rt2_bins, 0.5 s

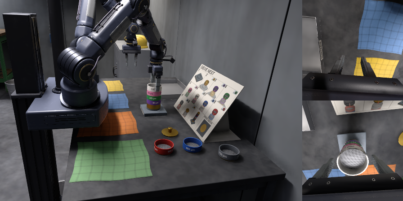R 439 103 156, 0 0 -100, 1 -100 0, 101. L 346 382 212, 0 -1 -100, -100 -1 0, 44. Base. Camera 133 -1077 552, 22 90 -37, 97 -22 5

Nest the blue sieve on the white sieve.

0 135 91 168 128 128 128 21 128 128 128 128 128 128 153 128 128 128
